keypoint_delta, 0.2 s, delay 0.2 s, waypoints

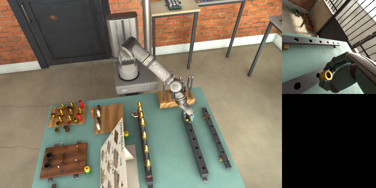R 212 991 725, -1 100 -2, 58 -1 -81, 20, tips 13 23 104, 20 55 105, 5 57 105. Base. Camera 1070, -4 73 68, 100 5 0

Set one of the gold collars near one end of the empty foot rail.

R510510499508500488492500511t501510498i499497499m500495498 B500500500
